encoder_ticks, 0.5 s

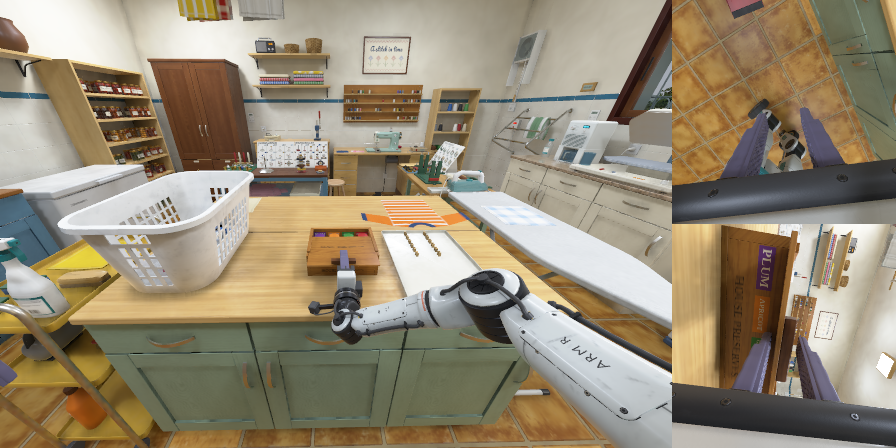R joints 75 17 -121 68 -14 -73 39, 743 -186 91, 98 -22 0, 0 0 100, 34. L joints 112 65 -76 116 115 -115 115, 344 298 298, 0 0 -100, 84 -54 0, 44. Torso joints 387. Base. Head -13 27. Camera 159 -21 535, 86 -20 -46, -23 -97 0
2906,2236,673,2817,1884,1222,2495,34,3324,2790,1179,3367,3357,739,3356,44,387,0,0,2048,1896,2359

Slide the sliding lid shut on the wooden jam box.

2912,2251,657,2897,1885,1156,2494,34,3322,2791,1178,3369,3356,740,3356,44,388,0,0,2048,1897,2359
